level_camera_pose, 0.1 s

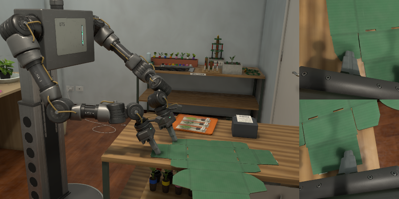R 43 572 1166, 49 87 -7, -14 -1 -99, 0. L 130 572 1309, 42 89 -20, -43 0 -90, 0. Base. Camera 1350, 0 28 96, 100 -2 0
R511643542549587493486499401000 L533643577542589480457500410000 B500500500

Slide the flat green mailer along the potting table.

R511641541547588493486499401000 L533641577539590481457500410000
